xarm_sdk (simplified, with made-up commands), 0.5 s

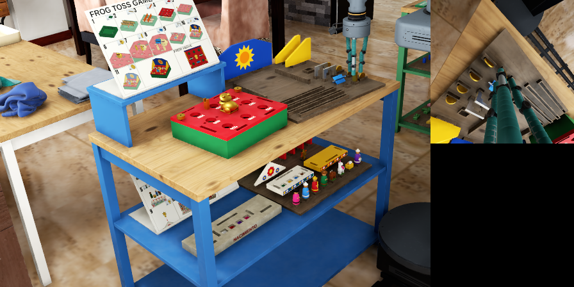R 375 50 69, -1 0 -100, -99 11 1, 30. Base. Camera -754 1725 816, 68 -57 -46, -67 -74 -8
arm.set_servo_cartesian([375.4, 50.1, 68.9, 179.7, 0.1, -96.2])
arm.set_gripper_position(200)
base.move(0.0, 0.0, 0.0)

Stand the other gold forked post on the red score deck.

arm.set_servo_cartesian([374.8, 49.7, 44.6, 179.9, 0.3, -96.2])
